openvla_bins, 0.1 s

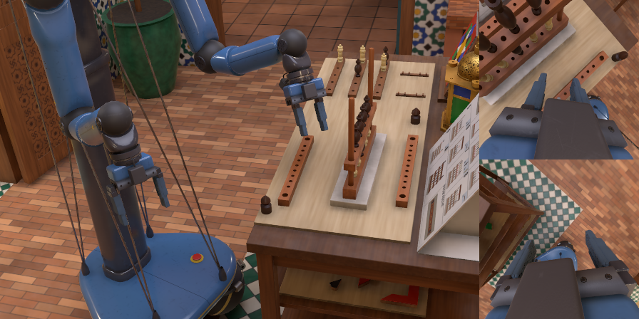R -217 115 1524, 24 92 32, -84 36 -41, 94. L 190 -79 1722, 25 97 7, -94 26 -23, 45. Base. Camera 1890, -8 -83 -55

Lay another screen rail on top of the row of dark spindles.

128 128 128 128 128 128 255 123 134 127 129 141 136 123 128 128 128
